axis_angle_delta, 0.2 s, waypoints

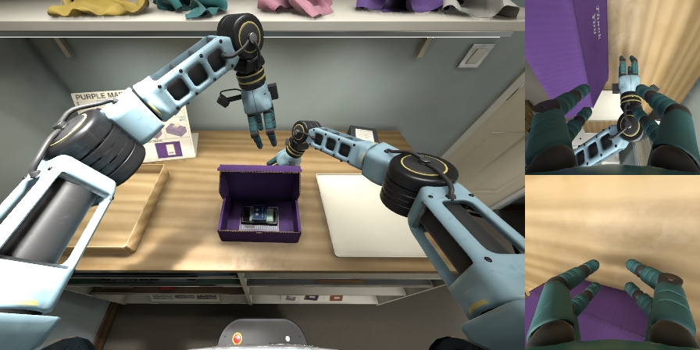R 602 -56 62, 0 35 -94, 1 -94 -35, 34, tips 18 -25 131, 19 26 131, -19 26 131, -19 -25 131. L 552 -12 302, 0 -24 -97, 100 -3 0, 60, tips 19 38 131, 19 -38 131, -19 -38 131, -19 38 131. Base. Head 0 49. Camera 134 0 611, 66 0 -75, 0 -100 0

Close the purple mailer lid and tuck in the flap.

right position: 0.0 0.0 0.0; index: 0.0 0.0 0.0; middle: 0.0 -0.1 0.1; ring: 0.0 0.0 0.0
left position: -1.5 0.0 -1.4; rotation: 0.01 1.00 0.00 4.3; gripper: 6.0; middle: 0.0 0.0 0.0; ring: 0.0 -0.1 0.0
head: -0.1 -0.2
